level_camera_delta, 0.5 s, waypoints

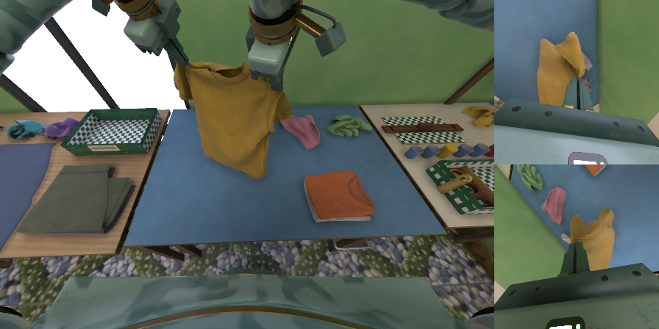R 64 187 351, 19 89 41, -38 45 -81, 2. L -164 183 458, 19 88 43, 38 -47 80, 2. Base. Head 0 54. Camera 1370, 0 81 58, 100 0 0

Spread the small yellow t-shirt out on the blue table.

R477473570519474492498 L455471518517474491498 B500500500
